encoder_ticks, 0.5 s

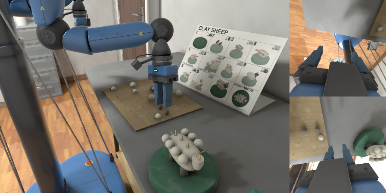R joints 22 -10 106 -12 -94 -35, 340 -370 108, -6 -21 -98, 23 -96 19, 31. L joints 0 -40 142 0 -106 0, 177 216 201, -7 0 -100, 0 -100 0, 94. Torso joints 831. Base. Camera 59 -916 454, 32 82 -47, 92 -38 -4
2294,1936,3249,1908,974,1645,31,2045,1591,3665,2046,842,2052,94,831,0,0,2048

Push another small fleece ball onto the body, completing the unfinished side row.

2241,1863,3306,2037,1000,1505,31,2046,1590,3666,2046,842,2051,94,831,0,0,2048
